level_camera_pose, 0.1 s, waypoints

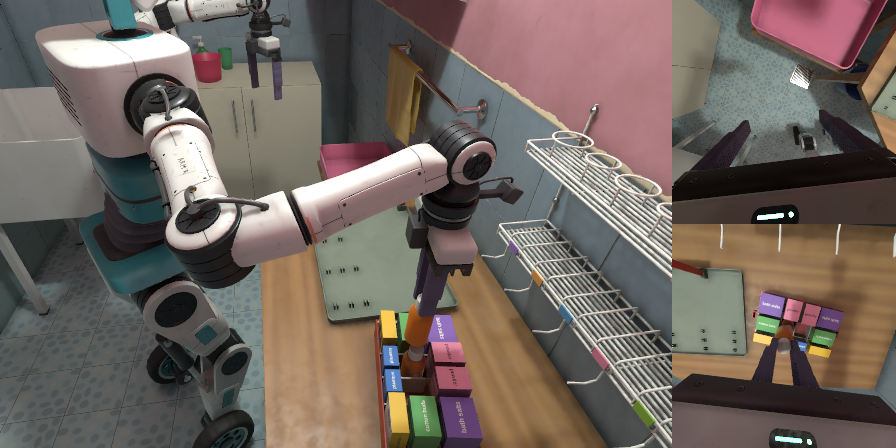R 148 476 424, -1 100 1, 7 1 -100, 23. L -220 461 1313, 0 100 0, 65 0 -76, 128. Base. Camera 687, 1 61 79, 100 -2 0
R537619356499600501507501400023 L445615578500600500565500424128 B500500500

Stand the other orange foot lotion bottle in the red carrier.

R537619345500600500506500400015 L445616578500600500565500424128
